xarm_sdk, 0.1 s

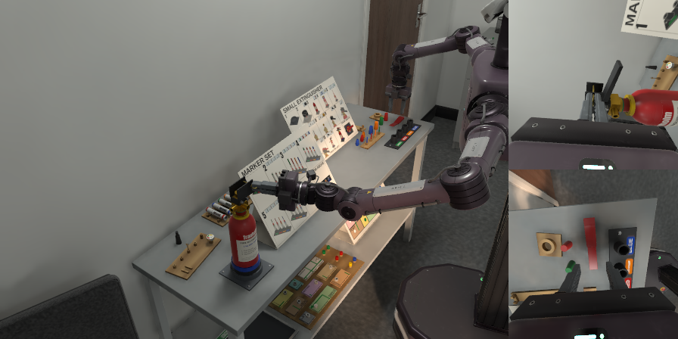R 422 -584 86, 0 0 -100, -97 25 0, 48. L 661 525 324, 100 10 1, 1 2 -100, 3. Base. Camera 181 1502 1084, 37 -75 -54, -91 -40 -7
right.set_servo_cartesian([422.2, -584.2, 85.6, 179.9, -0.1, -104.5])
right.set_gripper_position(368)
left.set_servo_cartesian([661.2, 524.9, 323.9, -89.2, 1.2, -84.4])
left.set_gripper_position(26)
base.move(0.0, 0.0, 0.0)

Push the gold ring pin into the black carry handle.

right.set_servo_cartesian([422.2, -584.3, 85.5, 180.0, -0.1, -104.5])
right.set_gripper_position(290)
left.set_servo_cartesian([661.1, 524.9, 324.0, -89.2, 1.2, -84.5])
left.set_gripper_position(242)
